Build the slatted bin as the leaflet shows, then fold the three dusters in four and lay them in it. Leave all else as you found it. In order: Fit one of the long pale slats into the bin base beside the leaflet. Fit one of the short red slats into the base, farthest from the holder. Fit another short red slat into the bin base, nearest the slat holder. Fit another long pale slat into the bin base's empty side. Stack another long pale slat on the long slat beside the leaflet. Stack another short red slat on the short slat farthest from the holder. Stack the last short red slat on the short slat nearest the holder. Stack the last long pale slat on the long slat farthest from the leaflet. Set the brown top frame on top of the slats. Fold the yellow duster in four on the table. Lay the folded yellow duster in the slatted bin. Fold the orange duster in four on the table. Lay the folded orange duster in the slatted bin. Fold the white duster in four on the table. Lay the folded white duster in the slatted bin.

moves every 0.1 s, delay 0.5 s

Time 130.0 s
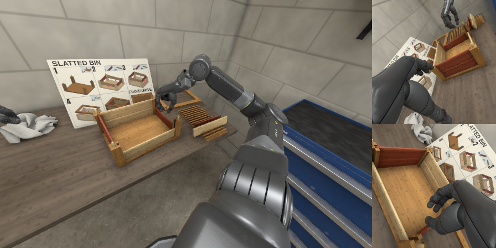C541 R489579364496600499405496529015t515532625i524562625m506561625r490541566l479539559e582564339 L393566300520594529446535423096t515512623i521394624m504394625r487393622l472396602e391568207 E446536

R542499517500520498500
R542500517500519498500
R544506518500517498500
R545515519500513498500
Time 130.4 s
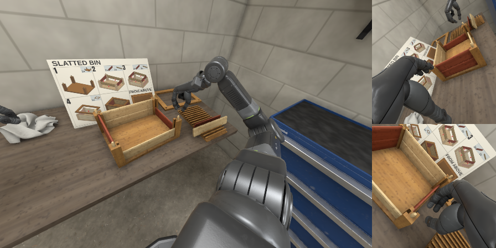C541 R506579372497600500418498557015t515532625i524562625m506561625r490541566l479539559e585578333 L393566300520594529446535423096t515512623i521394624m504394625r487393622l472396602e391567207 E446536

R544525519500508499500e508521479
R541531518
R533533514501501499500
R523532509
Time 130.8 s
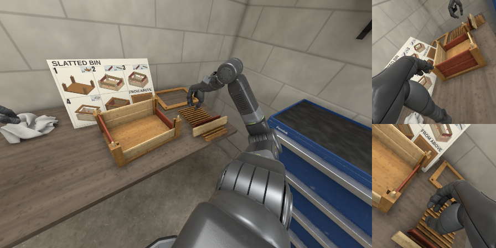C541 R521579378498600500434499575015t515532625i524562625m506561625r490540566l479539559e586583330 L393566300520594529446535423096t515512623i521394624m504394625r487393622l472396602e391568207 E446536

R513526504
R505518501
R501509499
hold
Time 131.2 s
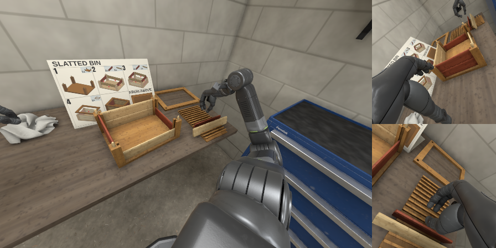C541 R539590387499600499444500583015t515532625i524562625m506561625r490540566l479539559e589594320 L393566300520594529446535423096t515512623i521394624m504394625r487393622l472396602e391568207 E446536

hold
hold
R500499499
R500502499
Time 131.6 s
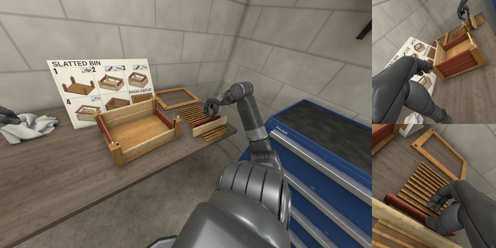C541 R544600389500600500444500583015t515532625i524562625m506561625r490540566l479539559e589598316 L392566300520594529446535423096t515512623i521394624m504394625r487393622l472396602e391568207 E446536

R500504499
R500505499
R500504499
R500504499500501500500
R500505498
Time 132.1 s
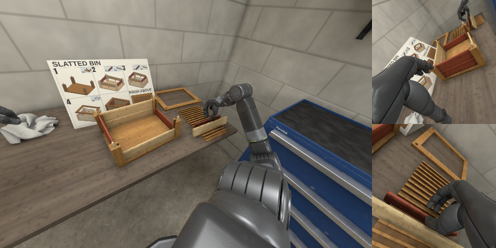C541 R544601389500600500444500583015t515532625i524562625m506561625r490540566l479539559e589598316 L392566300520594529446535423096t515512623i521394624m504394625r487393622l472396602e391568207 E446536

R500505498
R501505498
R501505499
R500505499
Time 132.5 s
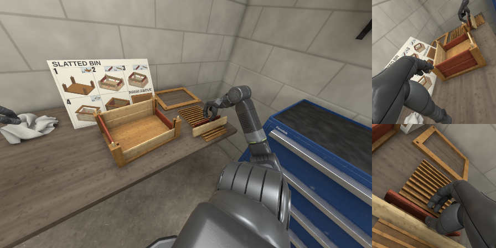C541 R544604389500600500444500583015t515532625i524562625m506561625r490541566l479539559e589599315 L392566300520594529446535423096t515512623i521394624m504394625r487393622l472396602e391568207 E446536

R500503499
hold
hold
hold
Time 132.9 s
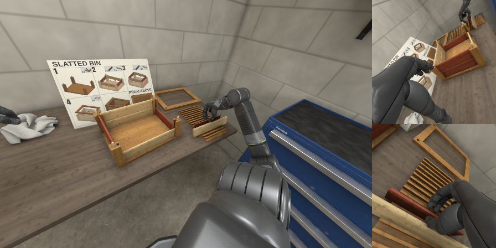C541 R544606389500600500445500583015t515532625i524562625m506561625r490540566l479539559e589601313 L392566300520594529446535423096t515512623i521394624m504394625r487393622l472396602e391568207 E446536

Rt500505500i499495500m500496500
Rt500506500
Rt500506500i500494500m500495500
Rt500506500i500494500m500495500
